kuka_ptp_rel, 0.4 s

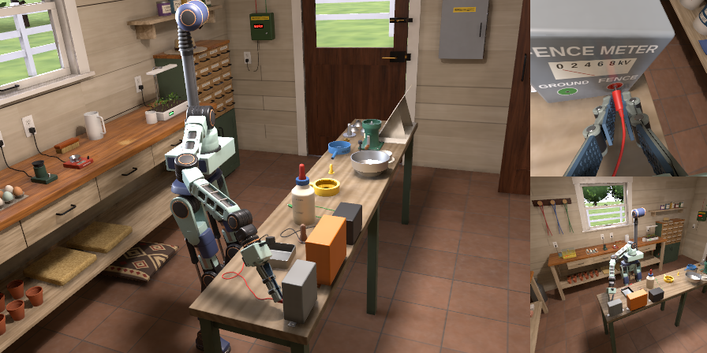R joints 77 104 82 51 75 -33 -24, 591 -600 61, 57 -35 -74, -5 -92 40, 13. Torso joints 443. Base. Camera 1121 -1833 1078, -37 84 -40, 93 37 -7

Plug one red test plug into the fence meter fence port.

PTP_REL {A1 -1.11, A2 -0.02, A3 0.09, A4 -0.96, A5 0.13, A6 0.30, A7 0.10}
GRIP(0.0)
